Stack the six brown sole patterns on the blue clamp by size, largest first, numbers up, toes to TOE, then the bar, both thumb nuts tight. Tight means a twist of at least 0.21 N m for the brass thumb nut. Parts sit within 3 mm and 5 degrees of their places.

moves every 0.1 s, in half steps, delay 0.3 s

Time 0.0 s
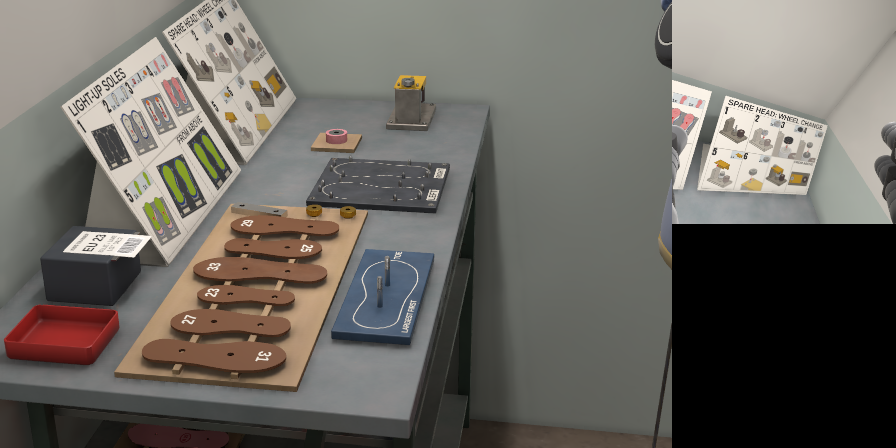C524 R511579752421525556543458580152t500408677i515590678m485590678e648537782

R502496497
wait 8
R503498495t500501500i500499500m500499500
R503502490t500509500i500491500m500491500
R504504486t500512500i500488500m500488500
Rt500511499i500489499m500489499
R501498494t500508499i500490499m500490499
Rt500506500i500489500m500489500
Rt500506500i500488500m500488500
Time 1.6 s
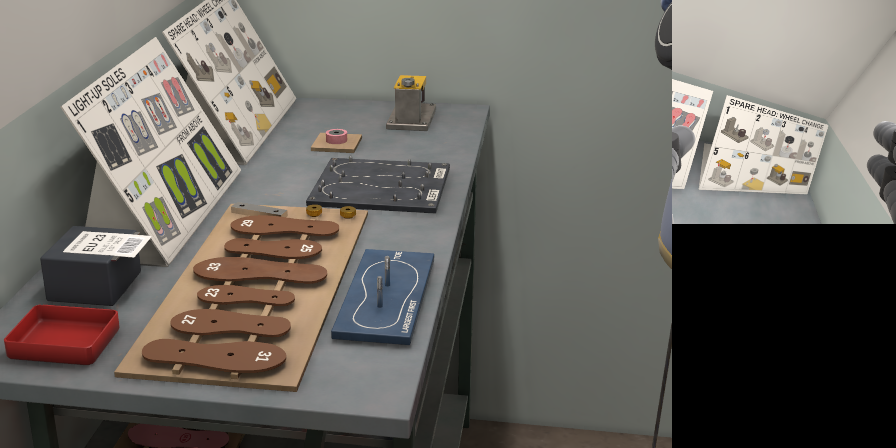C524 R511580750421525556543458579138t500419677i515579679m485579679e647535780

Rt500506500i500488500m500488500
Rt500507500i500488500m500488500
Rt500508500i500488500m500488500
Rt500509500i500488500m500488500
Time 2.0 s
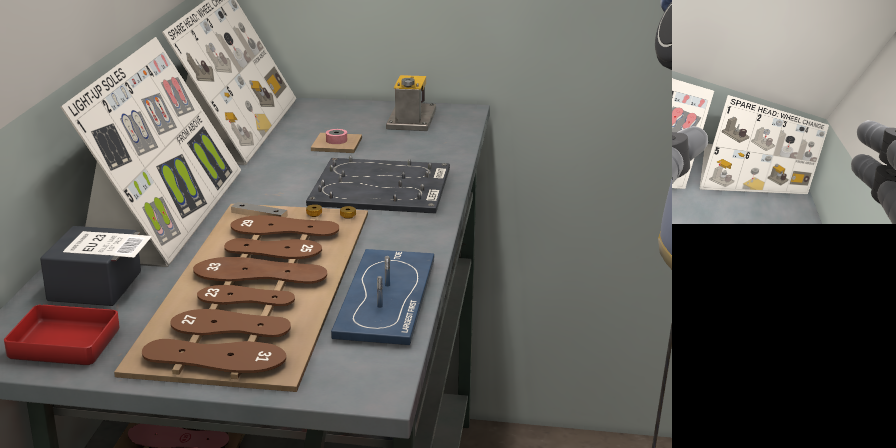C524 R511580751421525556543458580115t500427677i515566678m485566678e647535780

Rt500509500i500488497m500488497
Rt500509500i500490494m500490494
R504498498t500510500i500494495m500494495
R504500498497500501500t500510500
